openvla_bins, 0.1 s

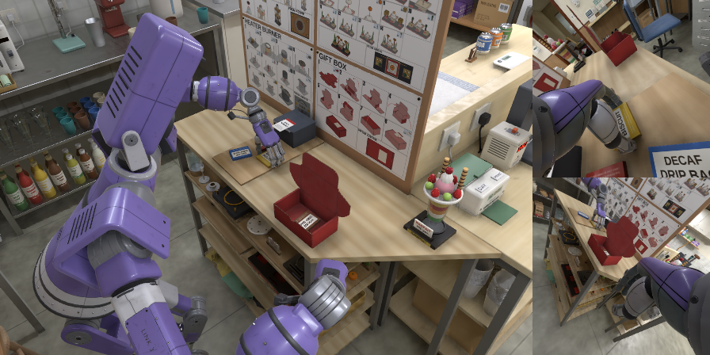R 132 256 933, 10 63 77, 25 -76 60, 25, tips 15 27 124, 24 67 126, 7 67 126, -10 40 66. L 3 -68 1490, 6 75 66, -59 -51 63, 73, tips 16 -2 124, 21 -90 125, 4 -91 125, -13 -89 121. Base. Camera 1800, -6 -75 -66

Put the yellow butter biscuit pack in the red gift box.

128 128 128 128 128 128 68 128 128 128 128 128 128 128 128 128 128 128 128 128 128 128 128 128 128 147 128 124 127 128 131 127 128 129 127 128 129 128 128 128 128
